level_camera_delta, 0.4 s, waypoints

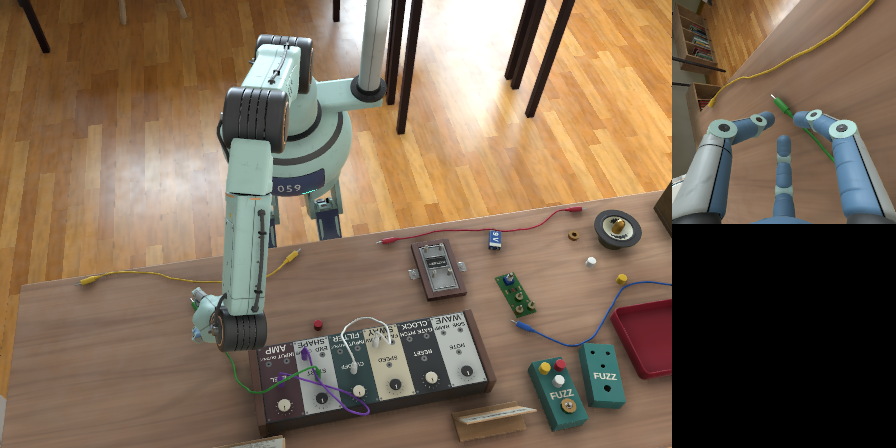R -254 1146 622, -41 74 53, 47 67 -58, 26, tips 0 -21 147, 18 11 147, -18 11 147. Base. Camera 1199, 1 80 60, 100 -1 0

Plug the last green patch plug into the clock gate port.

R476538527500504500499t500499500i501500500m500500500
